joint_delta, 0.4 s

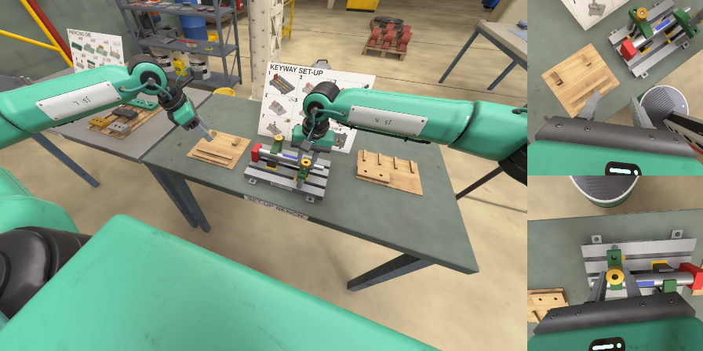R joints 96 12 -98 92 -84 83 -107, 554 48 127, 0 0 -100, -12 99 0, 31. L joints 103 83 -97 121 -82 70 -8, 509 375 191, 30 -30 -90, -71 -71 0, 55. Torso joints 636. Base. Camera 126 30 561, 59 23 -78, 36 -93 0

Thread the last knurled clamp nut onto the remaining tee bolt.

R496500497500496496500490
